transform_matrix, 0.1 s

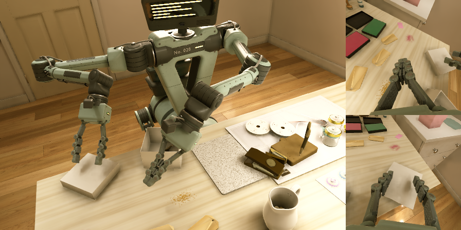R 454 -479 73, 65 -42 -64, -55 -84 0, 60. L 637 -336 102, 15 -72 -68, -78 -51 37, 0. Camera 1090 -404 609, -78 24 -58, 36 93 -9
right matrix: 0.534 -0.546 0.645 0.454 -0.350 -0.838 -0.419 -0.479 0.770 -0.002 -0.638 0.073; gripper: 0.060
left matrix: 0.613 -0.776 0.148 0.637 -0.474 -0.511 -0.718 -0.336 0.633 0.370 -0.681 0.102; gripper: 0.000

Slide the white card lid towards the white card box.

right matrix: 0.534 -0.545 0.646 0.455 -0.349 -0.838 -0.418 -0.479 0.770 -0.002 -0.639 0.073
left matrix: 0.621 -0.769 0.152 0.639 -0.456 -0.513 -0.727 -0.340 0.637 0.382 -0.670 0.097
